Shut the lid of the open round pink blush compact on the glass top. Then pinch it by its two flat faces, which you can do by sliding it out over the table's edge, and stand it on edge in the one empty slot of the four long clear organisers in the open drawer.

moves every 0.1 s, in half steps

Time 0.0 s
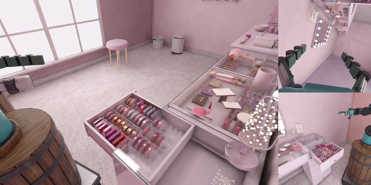C536 R449535320593507536464507593116

R499498502
R508502506493498500500
R523508512480492500500
R540514523464488498500
R554520531452484497500
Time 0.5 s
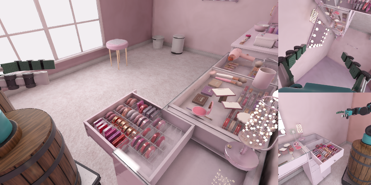C536 R455538324591513540458525587116

R562526537444480498500
R567528538441476498500
R567528538441476496500
R567528538442474494500
R564530538442472494500
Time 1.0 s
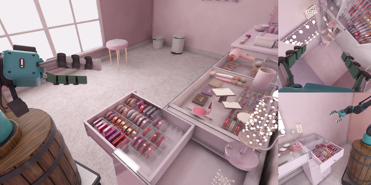C536 R474546334582533547445566551116

R565530536443472492500
R564530535444470491500
R564530535446468489500
R562530537446468489500
R561530536447466488500
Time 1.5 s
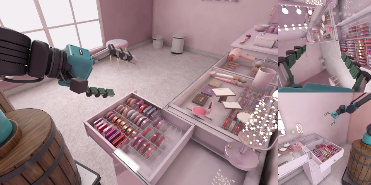C536 R491555344573550547446584494116

R562532534448464489500
R562532534450464487500
R559532534450464487500
R558530533451464486500
R560530533452462487500
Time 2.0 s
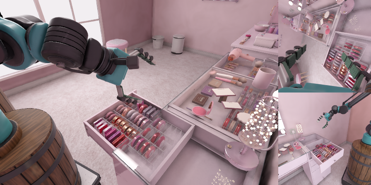C536 R508564353564563544468574440116

R560532533454460485500
R559534532454460485500
R557534530454460485500
R559532532456460485500
R558532533456458485500
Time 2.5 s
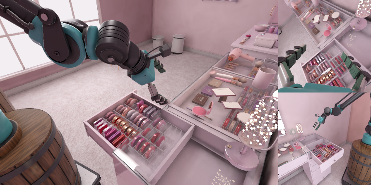C536 R525574362557573538507542409116

R556534532456458485500
R557534530456458485500
R557534530456458485500
R557534530456456485500
R557534530459456484500
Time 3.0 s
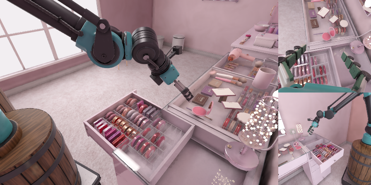C536 R541584370554579529548499412116

R557534530459456484500
R556536532459456484500
R556536529459456484500
R554534528461458486500
R550530527464460485500
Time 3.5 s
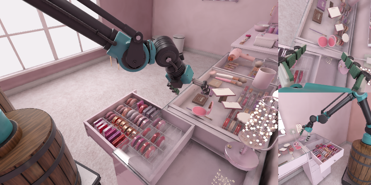C536 R555594378555581522574466442116

R539524522471468488500
R525516514480478493500
R512506507491488496500
R503498502497496498500
hold
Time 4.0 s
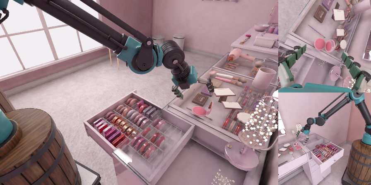C536 R562598381556581519580453464116

hold
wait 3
R495494496
hold
R496494499
hold
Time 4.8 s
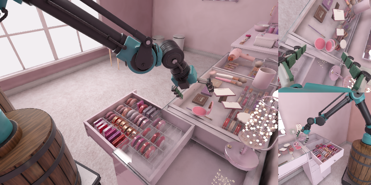C536 R561598381556581519580453463116

hold
R508508503
R518522506
R527534508
R528540509
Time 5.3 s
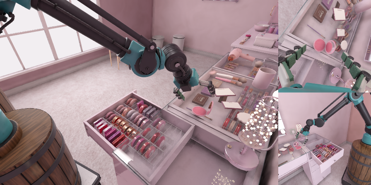C536 R565603382556581519580453463116

R527538510
R524534508
R522532507
R522532507
R518524506
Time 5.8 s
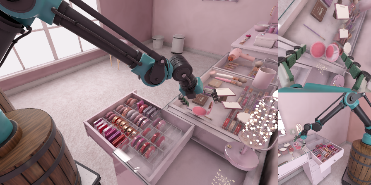C536 R572614385556581519580453463116

R512516504500500500482
R497504500500500497500
R486496499500500497464
R481492498500500497500
R483494500498500496460
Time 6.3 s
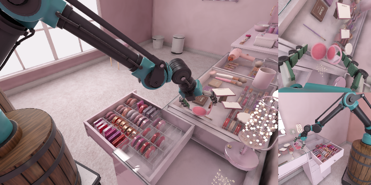C536 R572616386557580519580452463106

R484498501498500496460
R486498502498500499460
R489502502498500499466
R489502502500500497465
R489504502500500497500
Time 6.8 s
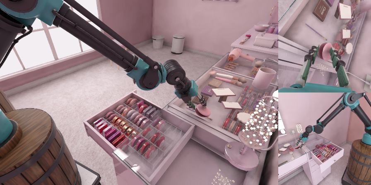C536 R569617386559579518578449464034

R488506503
R492504501498500499500
hold
R497496500
R499496502500500500494
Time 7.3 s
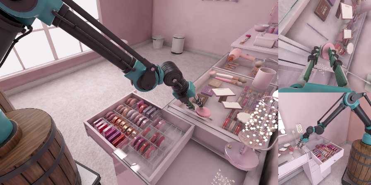C536 R567618387560578517578448464028

hold
R498496499
hold
hold
hold
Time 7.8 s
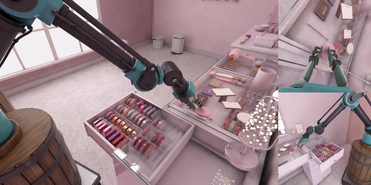C536 R567618387560578517578448465023

R498496499502500501503
R498492499508500513500
R498490499514500525500
R498498499510500520500
R498508499
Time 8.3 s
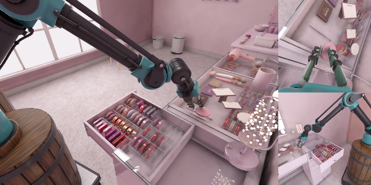C536 R567618387550584522583460461027

R500514500
R500518500
R503524500
R503530500
R503530500
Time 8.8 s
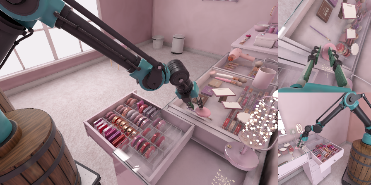C536 R567619387552582522582458462028

hold
hold
R501510498
R501492498501500508511
R501488498503500512500
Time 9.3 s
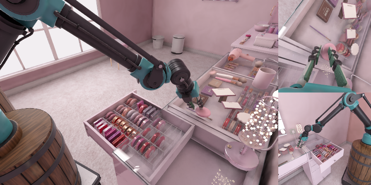C536 R567618387550584522583460462026

R501488498505500514500
R504492495506500512500
R506494495506500509500
R505500496
R504502498
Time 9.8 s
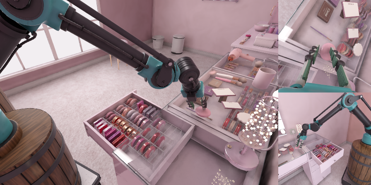C536 R569618386543587525586469461039

R501502498
R494502501
R484502511
R472500524
R457500538
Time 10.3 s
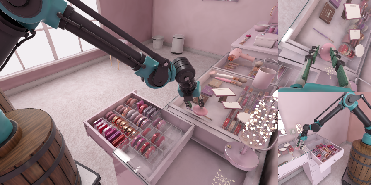C536 R566618389544586525586468460040

R446500545500500503500
R443500550
R440500553
R439500554
R438500553
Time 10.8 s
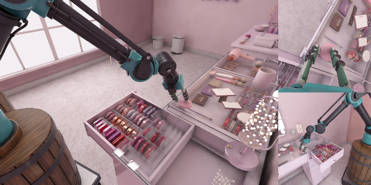C536 R551618403543587525586468460040

R445500546
R453500540
R464500531
R474500521
R486500509
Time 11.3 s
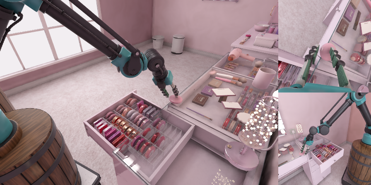C536 R541618411543587525586469460040

hold
hold
R492492504495504496528
R488484506489510492500
R490486507476518482500
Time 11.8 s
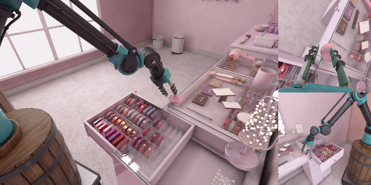C536 R540617412548586517583462458045

R494494505465526474500
R494500508460530470500
R497502508458530469500
R497502508458530469500
R496500505458532469500
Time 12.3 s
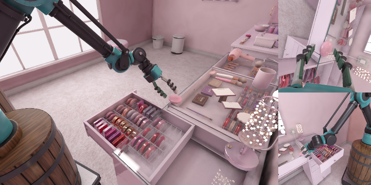C536 R539618413568568473556428460068

R496500505458532469500
R498500503460530467500
R500498500463528470500
R505498496470524477500
R510498490481514486500
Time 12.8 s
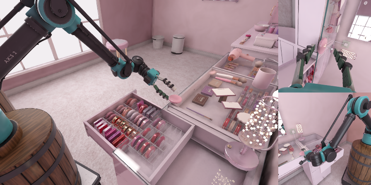C536 R540619413571536439527407476068

R514498485492506494500
R510496487
hold
hold
R498498499500500500460
R498498499500500500460
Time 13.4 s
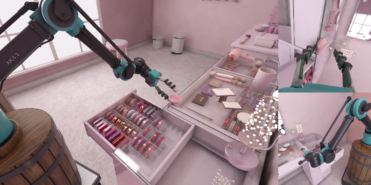C536 R542619412570534438526406477068

R498496499500500500460
hold
hold
R497498500500500500460
R497496500500500500461
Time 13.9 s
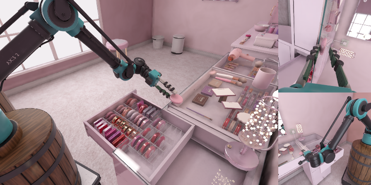C536 R542619412570534437526406478027

R498496499
hold
hold
hold
hold
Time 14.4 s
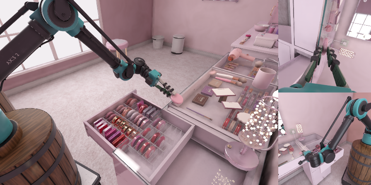C536 R542619412570534437526406478017

R492480507510496503500
R484462511521494508500
R473450510532490514500
R462450507540488517500
R443458500544486518500
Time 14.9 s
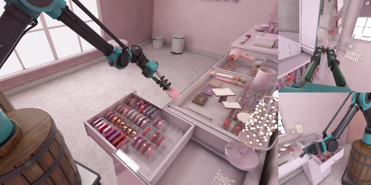C536 R536609414569556454538418457017

R427470490547484518500
R416478482548484519500
R412484477549486522500
R411488478549486522500
R411490478550484520500
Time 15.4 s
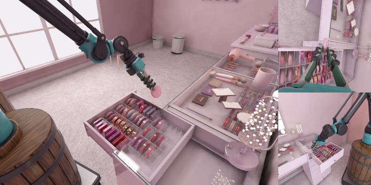C536 R513605409560580494558452434017

R414496478547484520500
R420502480546486519500
R428514486544488518500
R434524488540488517500
R450522493529490514500
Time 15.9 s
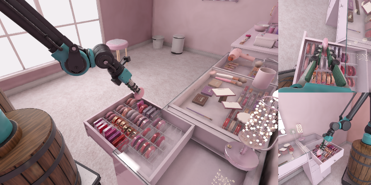C536 R494609405545583533571490430017

R468516496518492509500
R485508496509496504500
R494500498
hold
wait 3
R500498500
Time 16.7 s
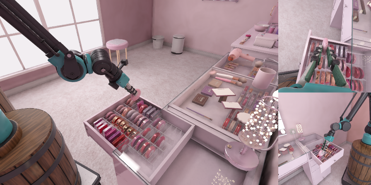C536 R491610405542582540573496432017

hold
hold
hold
R500510503
R502522504498502499500
R506526502
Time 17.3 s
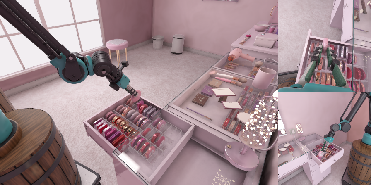C536 R492613406542582539573495431017

R504526498498502499500
R502526497
R502526497
R497524500
R492524504
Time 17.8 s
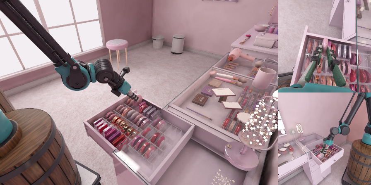C536 R493621405543582538572495431017

R495526504
R499526502
R498522499
R498518499
R497514500
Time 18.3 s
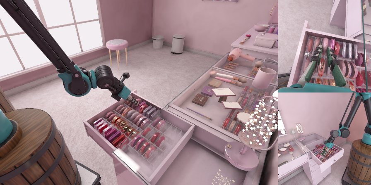C536 R492628406543582538572494431017

R497510500
R499508502
R499510502
hold
R499502502
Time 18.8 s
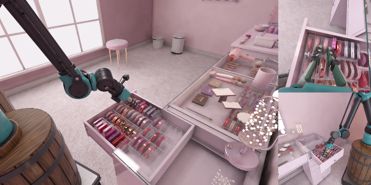C536 R492631406543582538572494431017

hold
hold
R498498499500500500500
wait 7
R498498499500500500510
R498498499500500500505
hold
hold
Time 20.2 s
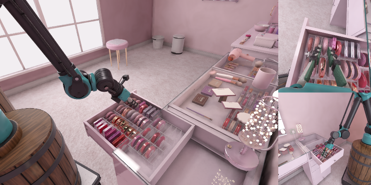C536 R492631406543582538572494431026

R498494499
R491482496
R484468491
R481456486
R480448483500500500540
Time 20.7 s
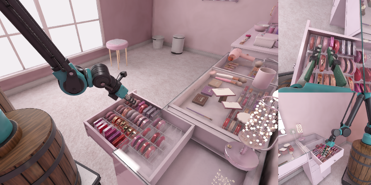C536 R489624404543582538572494431022

R477436480500500500540
R476426479500500500540
R476424479501500498540
R477430480500500497534
R484446485
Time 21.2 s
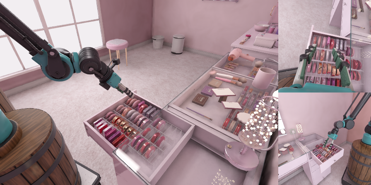C536 R483606398543582538572494431064

R489466492
R495484496
hold
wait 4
R498496499
hold
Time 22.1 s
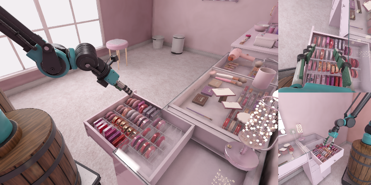C536 R482603398543582538572494431065

hold
hold
hold
hold
hold
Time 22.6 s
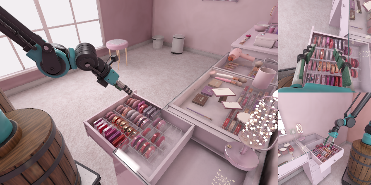C536 R482603397543582538572494431065

hold
hold
hold
hold
hold
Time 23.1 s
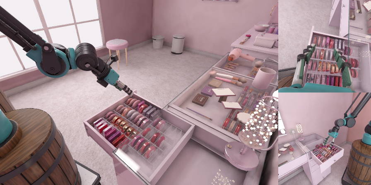C536 R482603398543582538572494431065

done
